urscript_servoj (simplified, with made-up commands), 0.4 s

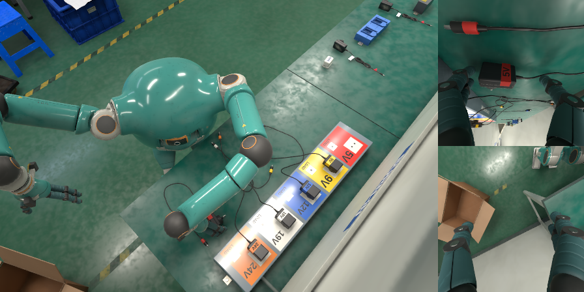R joints 84 133 -34 117 -52 97 113, 336 -419 1001, 0 0 -100, 0 100 0, 126, tips 0 -75 146, 12 74 147, -12 74 147. L joints 140 30 -103 80 -57 98 -81, 455 27 835, -27 39 -88, -88 -47 6, 111, tips 0 58 146, 12 -67 147, -12 -73 146. Torso joints 322. Base. Camera 764 13 1841, -49 11 -86, 27 96 -3
right: servoj([1.4727, 2.3133, -0.5871, 2.0415, -0.9116, 1.7016, 1.9722])
right: rq_move(0)
right: set_thumb([0.000, -0.075, 0.146])
right: set_index([0.012, 0.074, 0.147])
right: set_middle([-0.012, 0.074, 0.147])
left: servoj([2.4474, 0.5162, -1.8056, 1.3959, -0.9935, 1.7082, -1.4148])
left: rq_move(30)
left: set_thumb([0.000, 0.058, 0.146])
left: set_index([0.012, -0.067, 0.147])
left: set_middle([-0.012, -0.073, 0.146])
set_torso([0.322])
set_base([0.000, 0.000, 0.0000])

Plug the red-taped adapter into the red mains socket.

left: servoj([2.4251, 0.5246, -1.7996, 1.3450, -0.9879, 1.7319, -1.4754])
left: rq_move(42)
left: set_thumb([0.000, 0.052, 0.145])
left: set_index([0.012, -0.068, 0.146])
set_base([0.000, 0.000, 0.0001])
